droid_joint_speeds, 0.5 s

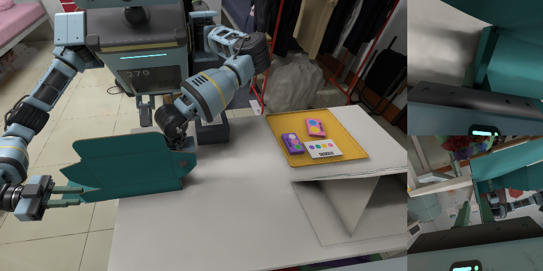R joints 90 34 -46 54 130 -83 96, 635 -198 58, -2 97 -25, -100 -2 3, 25. L joints 135 21 -112 89 102 -73 64, 549 92 16, 0 0 -100, 0 -100 0, 9. Torso joints 320. Base. Camera 960 133 586, -69 7 -72, 13 99 -3

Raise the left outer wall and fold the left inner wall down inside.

[0.04, -0.06, 0.04, -0.11, -0.05, -0.09, -0.41, 0.82, 0.06, 0.19, -0.06, 0.11, 0.00, 0.02, -0.10, 1.00, -0.004, 0.000, 0.000, 0.000]
